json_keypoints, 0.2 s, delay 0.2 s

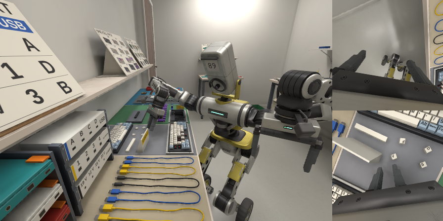R 402 -245 854, 42 -8 -90, -20 -98 0, 26. L 400 340 954, 0 -1 -100, 19 -98 0, 110. Base. Camera 865 384 1239, -64 -68 -35, -72 69 -4
{"right": {"points": [351.0, -235.2, 961.8, 406.3, -222.8, 853.6, 397.0, -267.9, 853.5]}, "left": {"points": [400.2, 340.5, 1073.7, 412.6, 276.1, 954.0, 387.3, 403.6, 953.4]}, "base": [0.0, 0.0, 0.000]}

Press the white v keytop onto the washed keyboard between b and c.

{"right": {"points": [384.9, -273.0, 947.7, 438.3, -252.8, 839.6, 436.0, -298.8, 839.7]}, "left": {"points": [400.3, 340.6, 1073.4, 412.6, 276.4, 953.6, 387.3, 403.9, 953.1]}}
